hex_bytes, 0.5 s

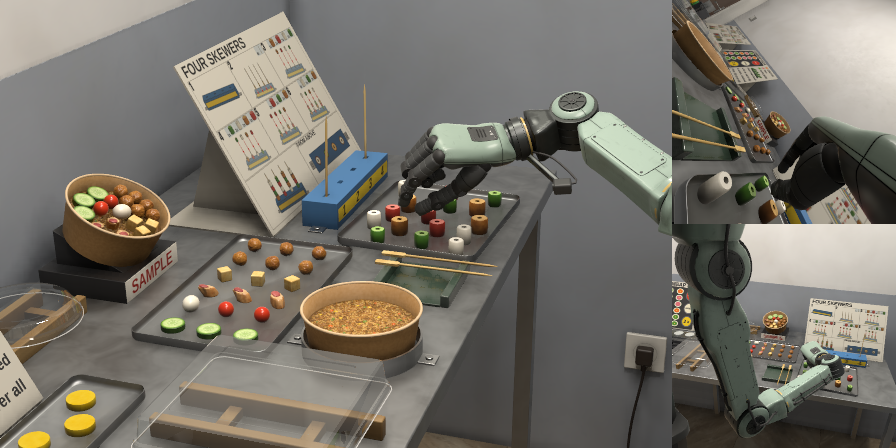R 105 598 1551, -62 76 19, -77 -55 -32, 4, tips 19 40 149, 21 73 150, 8 53 90, -14 49 80. Base. Camera 672, -1 38 93, 100 2 0

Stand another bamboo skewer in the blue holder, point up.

A4585D79280E7E03A3F5E800800800800800800800800800800800800800800800
